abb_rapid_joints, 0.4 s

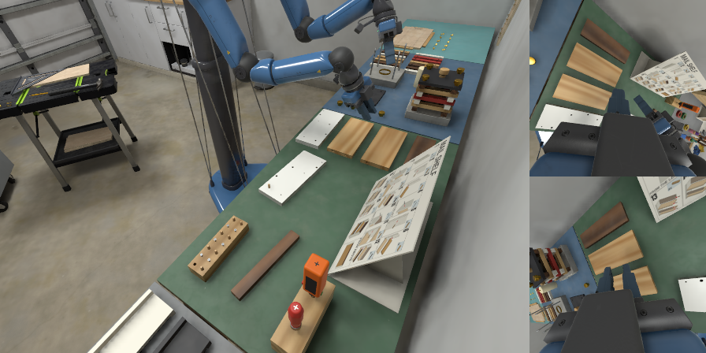R joints -12 19 87 12 -76 32, 638 -48 1024, 44 30 -85, -23 -87 -43, 20. L joints -3 23 102 17 -97 29, 635 124 1139, 43 -31 -85, 23 -87 44, 0. Torso joints 830. Base. Camera 824 -919 1557, -43 57 -70, 83 55 -7
T_ROB_R: MoveAbsJ [-12.3,19.0,86.7,11.8,-75.5,31.9], vmax, fine, tool0;
T_ROB_R: g_MoveTo 20.1;
T_ROB_L: MoveAbsJ [-3.1,23.3,102.0,16.7,-97.2,28.9], vmax, fine, tool0;
T_ROB_L: g_MoveTo 0.0;
Set_torso [830.1];
Set_base [0.0,0.0,0.0];

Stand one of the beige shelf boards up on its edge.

T_ROB_R: MoveAbsJ [-12.1,18.7,87.3,11.9,-75.7,31.8], vmax, fine, tool0;
T_ROB_L: MoveAbsJ [-3.3,23.1,102.5,16.5,-97.4,29.1], vmax, fine, tool0;
T_ROB_L: g_MoveTo 0.5;
Set_base [28.2,44.3,-1.1];
